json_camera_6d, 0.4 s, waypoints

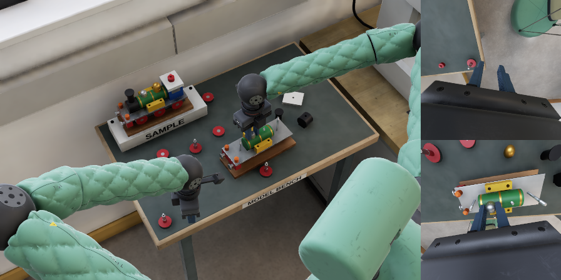R 130 -20 1766, 5 59 81, 80 -51 32, 21. L -54 201 1561, 4 58 81, 12 80 -58, 31. Base. Camera 1552, -4 -59 -81
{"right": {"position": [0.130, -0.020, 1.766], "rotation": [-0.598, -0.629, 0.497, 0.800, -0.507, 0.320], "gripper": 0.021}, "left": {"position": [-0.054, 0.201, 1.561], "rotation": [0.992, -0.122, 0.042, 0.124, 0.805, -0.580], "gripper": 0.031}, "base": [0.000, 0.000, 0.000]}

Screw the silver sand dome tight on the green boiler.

{"right": {"position": [0.128, -0.019, 1.768], "rotation": [-0.311, -0.762, 0.568, 0.949, -0.277, 0.149], "gripper": 0.011}, "left": {"position": [-0.054, 0.201, 1.562], "rotation": [0.992, -0.123, 0.042, 0.124, 0.805, -0.581], "gripper": 0.031}, "base": [0.000, 0.000, 0.000]}
